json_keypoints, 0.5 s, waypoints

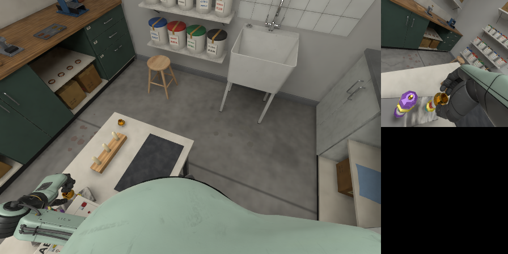R 423 414 145, 0 0 -100, 99 -16 0, 36, tips 20 28 148, 31 83 150, 8 83 149, -13 48 79. Base. Camera 98 -21 878, 53 -18 -83, -32 -95 0
{"arm": {"points": [423.7, 413.8, 265.3, 395.8, 418.3, 145.4, 450.7, 409.2, 145.2], "thumb": [19.6, 28.5, 148.2], "index": [30.6, 83.3, 150.1], "middle": [8.0, 83.0, 149.4], "ring": [-13.3, 48.0, 78.8]}, "base": [0.0, 0.0, 0.000]}

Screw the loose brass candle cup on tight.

{"arm": {"points": [422.8, 411.7, 266.2, 399.8, 396.1, 146.2, 445.4, 428.0, 146.2], "thumb": [19.8, 28.6, 148.2], "index": [30.6, 83.4, 150.1], "middle": [7.9, 82.3, 149.4]}, "base": [-0.1, 0.0, 0.000]}
